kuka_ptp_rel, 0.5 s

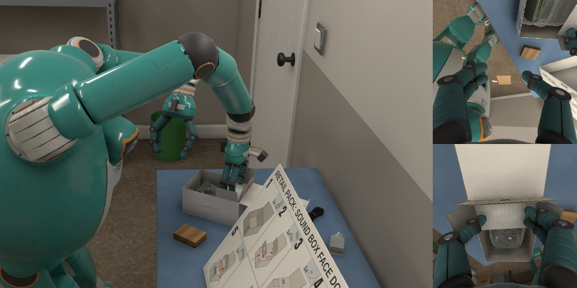R joints 130 16 -129 83 -41 44 -1, 453 45 86, 0 2 -100, -48 -88 -2, 65, tips 0 -41 145, 12 41 147, -12 41 147. L joints 66 51 -38 132 100 -91 -119, 279 63 191, -21 -39 -90, 87 -49 0, 59, tips 0 39 145, 12 -38 146, -12 -38 147. Torso joints 471. Base. Camera 261 -1153 834, 10 88 -46, 99 -9 4

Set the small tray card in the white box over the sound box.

R: PTP_REL {A1 -0.77, A2 -0.57, A3 -0.26, A4 -0.80, A5 -0.18, A6 -0.33, A7 0.36}
R: GRIP(85.0)
R: SET_thumb({thumb_x 0.0, thumb_y -8.3, thumb_z 0.2})
R: SET_index({index_x 0.0, index_y 1.7, index_z 0.0})
R: SET_middle({middle_x 0.0, middle_y 3.1, middle_z -0.7})
L: PTP_REL {A1 0.15, A2 0.05, A3 0.14, A4 -0.15, A5 0.13, A6 -0.09, A7 -0.12}
L: GRIP(59.7)
